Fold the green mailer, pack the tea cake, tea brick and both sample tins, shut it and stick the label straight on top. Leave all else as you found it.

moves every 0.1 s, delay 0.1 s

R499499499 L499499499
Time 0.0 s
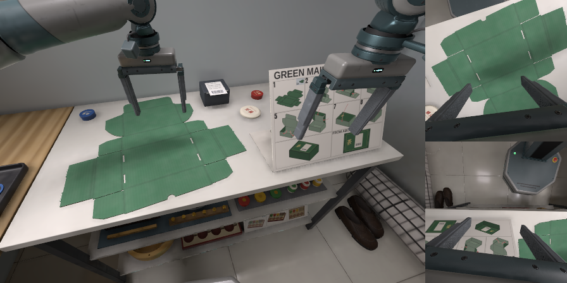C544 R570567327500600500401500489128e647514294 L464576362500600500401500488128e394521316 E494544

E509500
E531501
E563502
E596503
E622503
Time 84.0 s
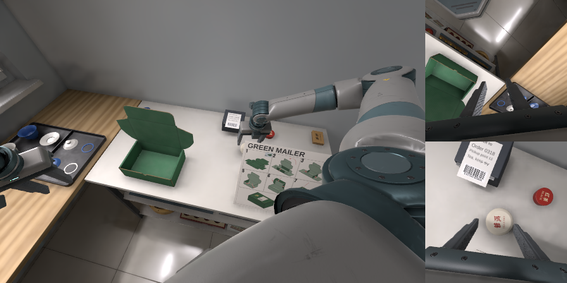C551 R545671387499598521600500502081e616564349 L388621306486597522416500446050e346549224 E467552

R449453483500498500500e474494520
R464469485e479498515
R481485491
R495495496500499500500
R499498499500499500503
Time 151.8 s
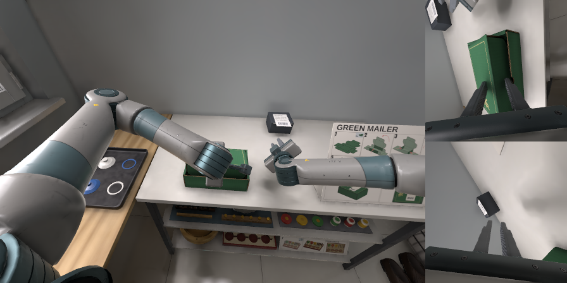C541 R577629401521537591443580481022e621560297 L507627360505576565494565424047e430562356 E520541

R533504554493491467500e473489518
R533505555493491467500e474506515 L500500498500500500500
R533506554493491467500e474518513
R529505547494492471500e476524511
R518502529496495482500
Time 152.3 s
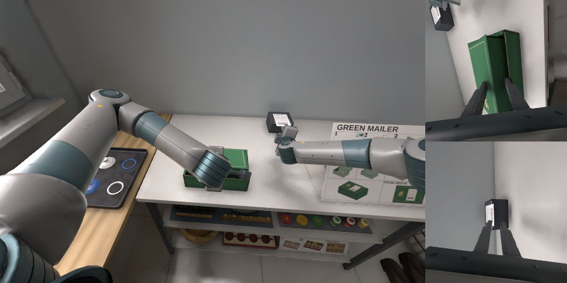C541 R591631426527534590490594468022e611561304 L507627359505575565494566425047e431562356 E520541

R507501511498498492500 L500499499
hold
hold
hold
hold
hold
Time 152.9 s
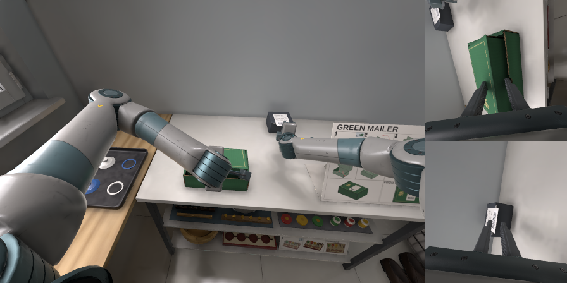C541 R593631429528533590497594466022e609563304 L507627359505576565494565425047e431562356 E520541

R500500499
hold
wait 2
R500500505500501500508 L500501496491500501506
R501500510500503500500 L499502493481500502500
R501501514500503500500 L499502492472500503500
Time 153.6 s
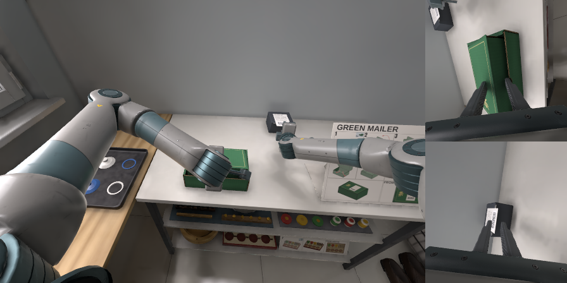C541 R593632430528533590497594466030e607564305 L506627359505579561494561421053e429560356 E520541

R501501514500503500500 L499502491468500503500
R502501513 L500502491466500502500
R503500511 L500502492466500502500
R504500509 L500504494467500502500
R504500508 L501506495470500502500e501504500
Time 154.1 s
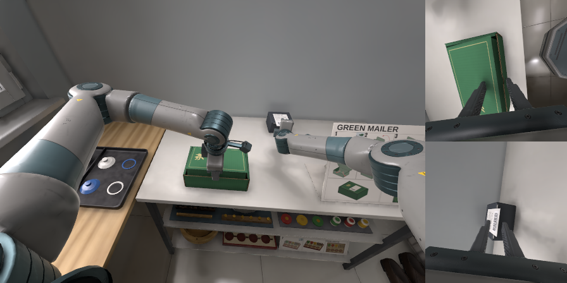C541 R594633436531534589496594466030e601567307 L506628356501599517492517402053e422556355 E520541

R504500508 L501508496479500501500
R503500507 L501509497489500500500
L500509497496500500500
R501499501 L500508498
hold
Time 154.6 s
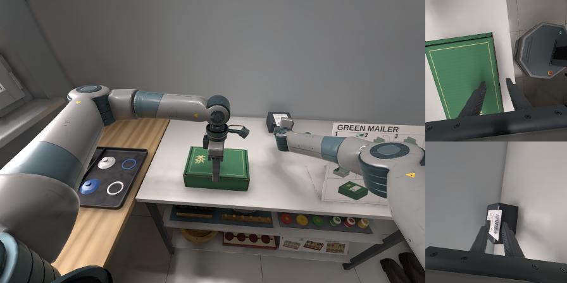C541 R595633440531534589496594466030e598569308 L506632355500600493492493401053e422558354 E520541

hold
hold
hold
R500498498500501500470 L500488499500500500460
L498476501501500500460
L493470508503500500460
